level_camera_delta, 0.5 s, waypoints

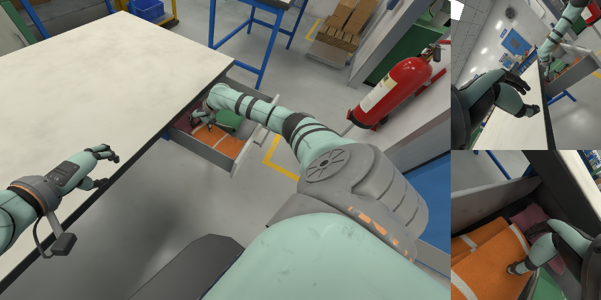R -26 621 521, 16 98 -7, -90 18 39, 70, tips 13 -2 104, 18 81 105, 3 81 105. L -205 386 186, 12 91 41, -27 42 -86, 35, tips 13 -15 105, 17 -63 106, 3 -63 106. Base. Head -43 49. Camera 1307, 10 83 55, 99 -12 0

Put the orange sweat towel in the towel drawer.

R497500502504500510501t500499500i500500500m500500500 L500500500500500500501t500500500i500500500m500500500 B500500500 E500500
